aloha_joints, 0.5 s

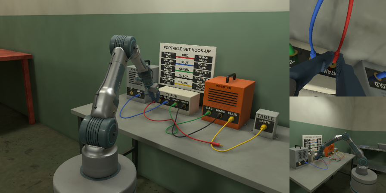R joints -11 32 91 -19 29 34, 731 91 918, 49 -7 -87, 15 99 0, 12. Torso joints 62. Base. Camera -652 -573 1405, 84 45 -29, 48 -88 2
[-0.185, 0.566, 1.587, -0.333, 0.511, 0.586, 0.13, 0.062, 0.000, 0.000, 0.000]

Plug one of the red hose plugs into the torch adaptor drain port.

[-0.178, 0.592, 1.542, -0.317, 0.526, 0.563, 0.00, 0.062, 0.000, 0.000, 0.000]
